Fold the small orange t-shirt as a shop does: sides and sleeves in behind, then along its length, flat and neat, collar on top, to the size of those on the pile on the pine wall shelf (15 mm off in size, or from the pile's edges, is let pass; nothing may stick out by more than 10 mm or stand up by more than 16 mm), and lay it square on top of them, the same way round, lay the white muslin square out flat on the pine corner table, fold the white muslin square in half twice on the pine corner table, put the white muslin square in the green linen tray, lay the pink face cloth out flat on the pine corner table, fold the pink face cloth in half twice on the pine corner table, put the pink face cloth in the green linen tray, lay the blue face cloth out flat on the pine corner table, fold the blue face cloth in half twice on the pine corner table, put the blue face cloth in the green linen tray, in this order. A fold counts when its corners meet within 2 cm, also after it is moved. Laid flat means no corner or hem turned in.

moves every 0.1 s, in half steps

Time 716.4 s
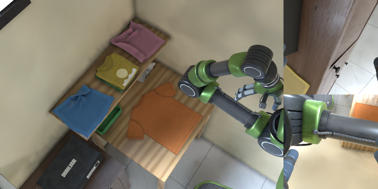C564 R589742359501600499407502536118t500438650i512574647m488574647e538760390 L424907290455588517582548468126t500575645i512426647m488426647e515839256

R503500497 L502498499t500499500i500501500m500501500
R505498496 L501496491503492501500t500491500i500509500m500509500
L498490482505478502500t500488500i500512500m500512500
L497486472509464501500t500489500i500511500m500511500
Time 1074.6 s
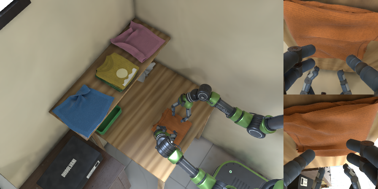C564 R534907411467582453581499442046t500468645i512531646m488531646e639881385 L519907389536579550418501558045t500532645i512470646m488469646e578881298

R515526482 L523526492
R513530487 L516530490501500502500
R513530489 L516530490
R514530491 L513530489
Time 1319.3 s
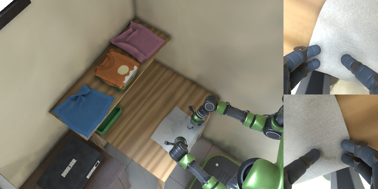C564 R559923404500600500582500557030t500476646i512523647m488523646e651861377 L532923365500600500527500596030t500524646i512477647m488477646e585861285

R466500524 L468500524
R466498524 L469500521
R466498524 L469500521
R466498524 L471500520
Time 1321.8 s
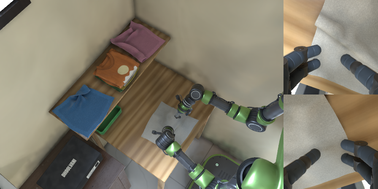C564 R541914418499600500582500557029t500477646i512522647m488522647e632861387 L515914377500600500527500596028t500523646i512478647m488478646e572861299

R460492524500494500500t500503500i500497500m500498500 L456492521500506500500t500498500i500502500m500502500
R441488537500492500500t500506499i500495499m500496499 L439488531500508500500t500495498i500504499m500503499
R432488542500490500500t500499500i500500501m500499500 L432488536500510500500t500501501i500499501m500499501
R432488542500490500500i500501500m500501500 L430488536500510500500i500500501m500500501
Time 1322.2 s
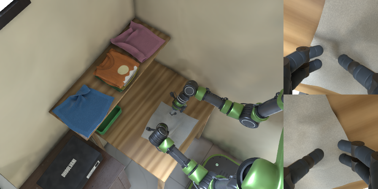C564 R532913423500600500580500561022t500480645i512519647m488519646e624859392 L506913382500600500531500595023t500520645i512480646m488479646e565860305

R434490542500488500500m500501500 L431490534500512500500
R436494541500490500500i500501500 L434494531500510500500
R438500540501490502500 L438500529501510502500
R437506538501490502500 L442508528501510502500
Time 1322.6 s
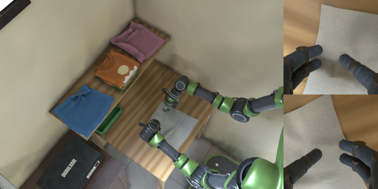C564 R522913430500600500576500565025t500478645i512521647m488520646e612855398 L495913387500600500536500593025t500521646i512480647m488479647e555856313

R437510538501488502500 L443512526501512502500
R437514538500488500500 L445514525500512500500
R443514536500490500500 L449514524502510499500
R458510527 L463510517
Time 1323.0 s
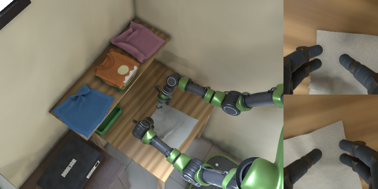C564 R512915436500600500572500570025t500478645i512521647m488520646e601848405 L487915391500600500542500591025t500521646i512480647m488479647e546851319

L480504509
R493500504501498502500 L492500503501502502500
hold
hold
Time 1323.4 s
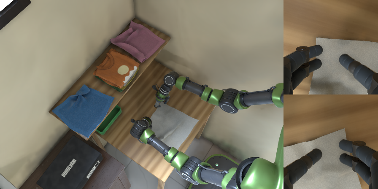C564 R510915437499600500571501570025t500478645i512521647m488520646e597846407 L485916392500600500543500590025t500521646i512480647m488479647e544850321

hold
R500508500 L502510499
R501518502 L503520497
R501526502 L503526497
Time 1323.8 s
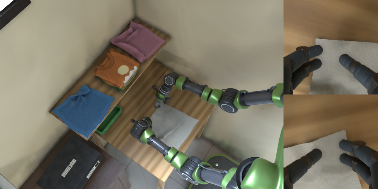C564 R510917437499600500571501570025t500478645i512521647m488520646e597845407 L485918392500600500543500590025t500521646i512480647m488479647e544850321

R503528501 L503528497
R503530501 L503530497
R501528504 L503528497
R500520506 L498520505500502500500
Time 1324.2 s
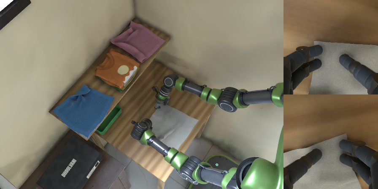C564 R510922438499600500571501570025t500478645i512521647m488520646e596844408 L485922391500600500543500590025t500521646i512480647m488479647e543849321

R501510510500502500500 L492510513500504500500
R502504512 L487502519500506500500
R503500514500502500500 L486502522500506500500
R503498514500502500500 L484500522500506500500
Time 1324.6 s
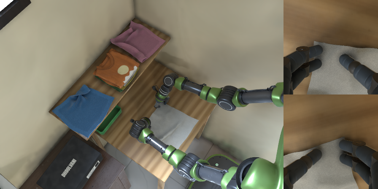C564 R510923440500600500572501570025t500478645i512521647m488520646e595843410 L483923394500600500545500589025t500521646i512480647m488479647e540847324

R503498514 L484500522500506500500i500500499
R503498514502504499500 L484500522500506500500
R503498514 L485500524500506500500m500500499
R505498515 L485500524500506500500i500499500
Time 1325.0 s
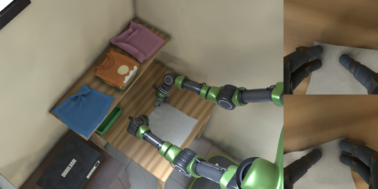C564 R510923442500600500573500569025t500478645i512521647m488520646e594842411 L480923398500600499548500588024t500521646i512480646m488480646e535842328

R505498513500502500500 L486500522502506499500
R503498509 L491500516
R502496506 L494498508m500499501
R503488501 L499488503500502500500i500499501
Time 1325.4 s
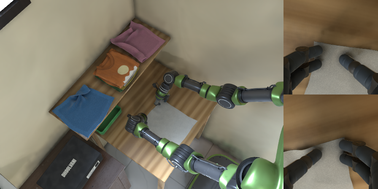C564 R510923444500600500573500568025t500478645i512521647m488520646e594841412 L478923401500600500550500587024t500521646i512480646m488480646e532838332

R502478499 L502478499
R503470497 L501470497i500500501
R503466497 L503466497m500501500
R503464497 L501464497i500501500
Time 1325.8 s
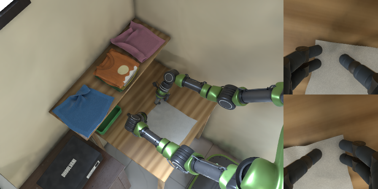C564 R510919444500600500573500568025t500478645i512521647m488520646e595843411 L478919401500600500551500586025t500521646i512479647m488479647e532839331

R502464499 L501464497
R502474499 L502474499
hold
hold
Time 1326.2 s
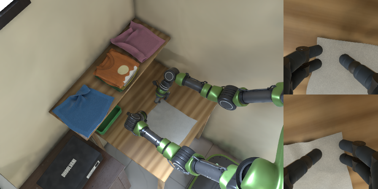C564 R510915444500600500573500568025t500478645i512521647m488520646e596843411 L478916401500600500551500586025t500521646i512479647m488480647e533840331

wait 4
L503496497
hold
hold
hold
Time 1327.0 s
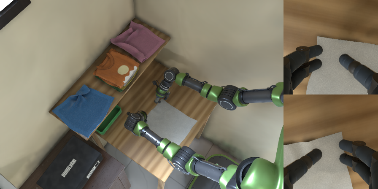C564 R510915444500600500573500568025t500478645i512521647m488520646e596843411 L479915401500600500551500586025t500521646i512479647m488480647e534840330

hold
R501508497500498500500 L501508497
R501518497500496500500 L501518497
R501528497500494500500 L502528495
R501530497501492502500 L502532495
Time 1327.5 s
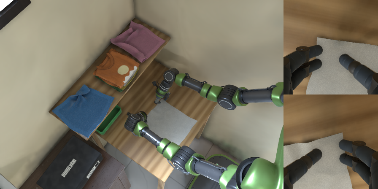C564 R510917444500600500572500569025t500478645i512521647m488520646e595843411 L478918401500600500551500586025t500521646i512479647m488480647e533840331

R501532497501492502500 L502534493
R501530497501492502500 L502530493
R503522497500494500500 L502520495
L503510497
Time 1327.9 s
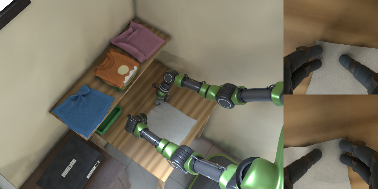C564 R510923444499600500569500572025t500478645i512521647m488520646e593841412 L478923400501600500551500586025t500521646i512479647m488480647e532839331

hold
hold
hold
R499498498t500503500i500496500m500497500 L503500501t500495500i500505500m500505500
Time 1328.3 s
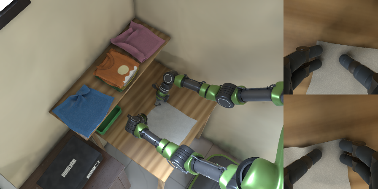C564 R510923443500600500569500573025t500478645i512520647m488520646e593841413 L478923400500600500551500586024t500521646i512480647m488480647e532838332

R499498496t500504500i500495500m500496500 L503500503
R498498494i500495500 L506500504t500494500i500506500m500505500
R497498492t500504500i500495500m500496500 L506500504t500494500i500506500m500505500
R497498492t500504500i500495500m500496500 L508500504t500495500i500505500m500505500
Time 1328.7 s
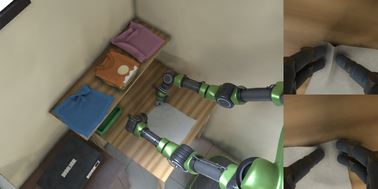C564 R510923443500600500569500573016t500483645i512515647m488516646e593840412 L479923401500600500551500586012t500515646i512486647m488485647e532838332

R497498492t500504500i500495500m500496500 L506500504t500495500i500505500m500505500
R498498494t500504500i500495500m500496500 L508500504t500494500i500505500m500506500
R498498494t500504500i500495500m500496500 L508500504t500495500i500505500m500506500
R496498493t500504500i500495500m500496500 L508500504t500495500i500505500m500506500
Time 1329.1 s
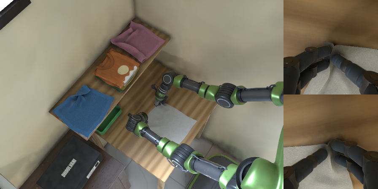C564 R509923442500600500569500573006t500487645i512510647m488511646e592840412 L479923402500600500551500586000t500509646i512491647m488492647e532838333

Rt500504500i500494500m500496500 Lt500494500i500506500m500506500
R497498492t500504500i500494500m500496500 L505500502t500494500i500506500m500506500
Rt500504500i500494499m500496500 L505502502t500498499i500507499m500507499
Rt500504500i500494499m500495500 Lt500491496i500508497m500508497
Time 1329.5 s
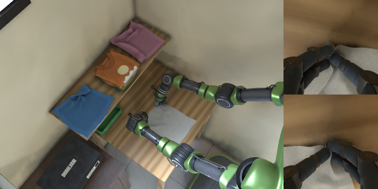C564 R508923441500600500569500573000t500491646i512504647m488507647e592840412 L480923403500600500551500586000t500509647i512493648m488493648e532837333

Rt500505500m500495500 Lt500478488i500518491m500518491
Rt500505500m500495500 Lt500468480i500525486m500525486
Rt500501499i500496499m500494500 Lt500466477i500528484m500527484
Rt500509496i500492497m500494497
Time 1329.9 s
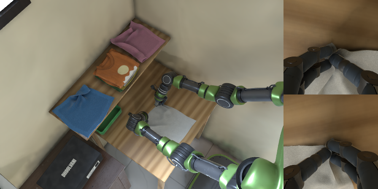C564 R508923441499600500569500573000t500491647i512504648m488505648e592840412 L480923403500600500551500586000t500507646i512494648m488495647e532837334

Rt500521489i500482491m500484492
Rt500531480i500475485m500477486 Li500527484
Rt500533478i500473483m500475485
hold
Ri500474484
L503500497
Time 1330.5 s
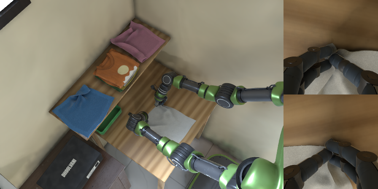C564 R508923441500600500569500573000t500494645i512503647m488503647e592840412 L480923403500600500551500586000t500506646i512494647m488495647e532837334

R503488497501500502500 L506490494501500504500
R506476494504500505500 L510478492504500505500
R512466492504500507500 L513468489504500507500
R513462489506500506500 L513462489504500507500
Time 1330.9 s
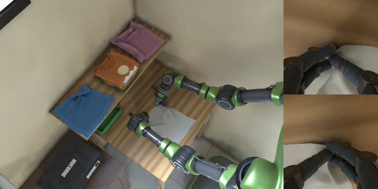C564 R508921441498600501569501573000t500494645i512502647m488503647e595843410 L480922402499600501551500586000t500506646i512494647m488495647e535841331

R516460490504500507500 L513460489504500507500
R514464491504500507500 L512462492504500507500
R509472495 L510472492
R505484496 L507484496
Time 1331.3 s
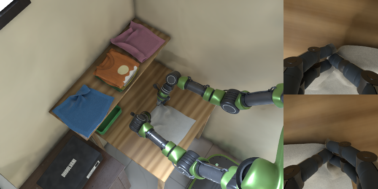C564 R511915440494600504569502573000t500494645i512502647m488503647e600847407 L482915401495600503551500586000t500506646i512494647m488495647e540846326

hold
hold
hold
hold
R514486491504500505500 L511486490504500505500
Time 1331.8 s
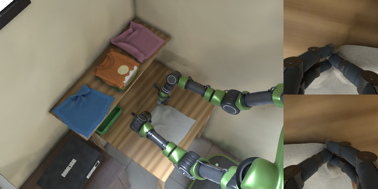C564 R511914439494600504569502573000t500494645i512502647m488503647e600847406 L483915401494600504551500586000t500506646i512494647m488495647e541846326

R525474485508500510500 L521474482508500510500
R535464480511500515500 L530464475511500515500
R540460476512500517500 L535460473512500517500
R543460473515500518500 L537460471513500519500
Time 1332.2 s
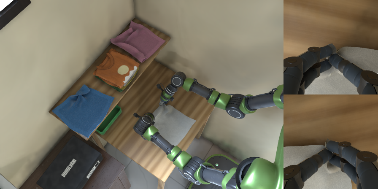C564 R515910437487599508569503573000t500494645i512502647m488503647e609853401 L486910398488599509551499586000t500506646i512494647m488495647e548852320

R543462473515500518500 L538462470513500519500
R545464470515500520500 L540462468515500520500
R545464470515500520500 L543462466515500520500
R548464467516500522500 L547464463516500522500
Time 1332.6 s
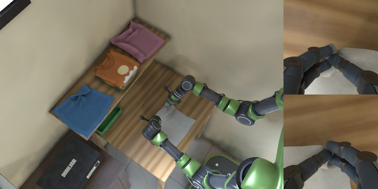C564 R521904433477596516568504573000t500494645i512502647m488503647e621858394 L492904394478596516551498586000t500506646i512494647m488495647e558857311

R549466464517500524500 L548466462517500524500
R551470464517500524500 L548470460517500524500
R550476462517500526500 L550476460517500524500
R550484462517500526500 L548484462517500526500
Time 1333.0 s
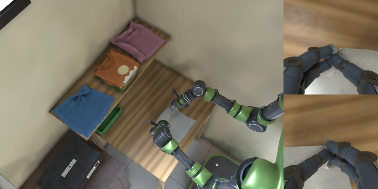C564 R528899428465590524567506574000t500494645i512502647m488503647e635861386 L499899388466591524551496586000t500506646i512494647m488495647e570861300

R548492462519500525500 L548492462519500525500
R549498464519500525500t500530480 L547498463519500525500
R547504465519500525500 L547504463519500525500
R545512466517500526500 L545512464517500526500
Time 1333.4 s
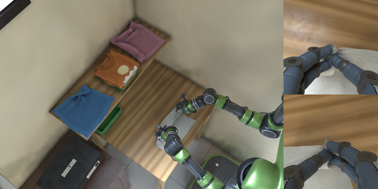C564 R535898422453582533566508574000t500494645i512502646m488503647e650861378 L506899383454582533552495585000t500506646i512494647m488495647e582862288

R543518466517500526500 L543518466517500526500
R542524469517500526500 L542524467517500526500
R541530471517500526500 L540530469519500525500
R541536471517500524500 L538534470519500525500
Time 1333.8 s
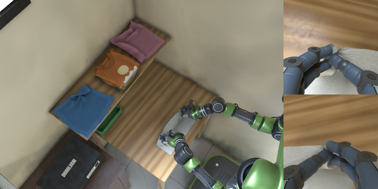C564 R541902417442571540565510575000t500494645i512502646m488503647e663859372 L512902378443572541553494585000t500506645i512494647m488495647e592860277

R539540472517500524500 L538540470517500524500
R537542473518502523500 L537542471517500524500
R537542477516502522500 L533542472516498522500
R526532485511502515500 L525532479
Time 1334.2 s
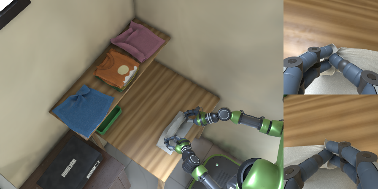C564 R547908413434559546564512576000t500494645i512502646m488503647e672856369 L518908374435560547554493584000t500506645i512494647m488495647e598857268

R516518492 L513518487505498509500
hold
L501502497501500502500
Ri500475485
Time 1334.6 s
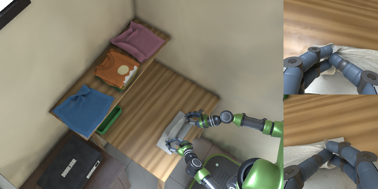C564 R548910412432556548564512576000t500494645i512502646m488503647e674856369 L519910373432556548554493584000t500506645i512494647m488495647e599856266

hold
hold
R495494504509492495500 L495494504493506504500
R489488506517486488500 L487488506484514510500
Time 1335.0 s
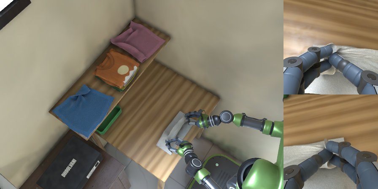C564 R548910412432556547562510578000t500494645i512502646m488503647e674856369 L519910373433556548555495583000t500506645i512494647m488495647e599856266

R484482510523480482500 L482482510477518514500
R482480510525478479500 L478480510474520515500
R483480512526478478500 L478480510474520515500
R483480512526478478500 L478480510474522515500
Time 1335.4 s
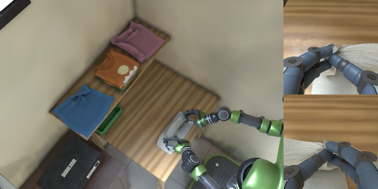C564 R545907414432557547553493585000t500494645i512501646m488503647e671857370 L516907375433557548563510577000t500506645i512494647m488495647e597857270

R483480512526478478500 L480480509474522515500
R483480512526476478500 L480480509474520515500
R484480514526476478500 L478480510474520515500
R484480514526478478500 L479482512474520515500
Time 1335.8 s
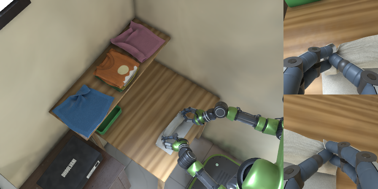C564 R542904416433558547540475588000t500494645i512501646m488503647e666858371 L512904376434558547570526566000t500506645i512494647m488495647e595859274

R484484514526478478500 L477482512474522515500
R482484515525478479500 L479486512472522516500
R480486515525476479500 L477486512472522516500
R480488517525478479500 L479488512472522516500
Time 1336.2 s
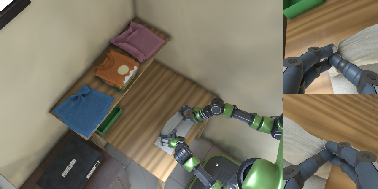C564 R539902418433559546525459588000t500494645i512501646m488503647e661860374 L509902379435559547575541553000t500506645i512494647m488495647e591860279

R480488517525478479500 L477488512474522515500
R480490517525478479500 L477488512474524515500
R480488517525478479500 L477490512474524515500
R482490517525478479500 L477490512472522518500
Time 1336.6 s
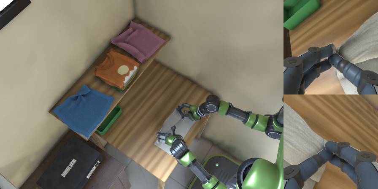C564 R535900420434560546509446584000t500494645i512501646m488503647e654861377 L505900381436561547577553536000t500506645i512495647m488495647e586861284

R484492516523478480500 L480492509474522517500
R490496514523480482500 L485496505476520517500
R500502506520482485500 L493502498477518514500
R509510501519484487500 L501510491482516515500
